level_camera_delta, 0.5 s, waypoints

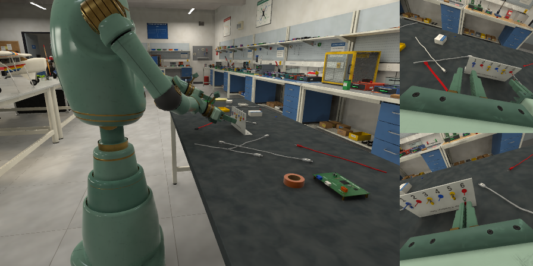R 159 285 1153, 90 41 17, 18 1 -98, 4. L 67 216 1332, 90 41 17, 19 -1 -98, 19. Base. Camera 354, 0 29 96, 100 0 0

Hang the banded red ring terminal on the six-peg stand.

R506502502501500501496 L500500500499501499500 B500500500
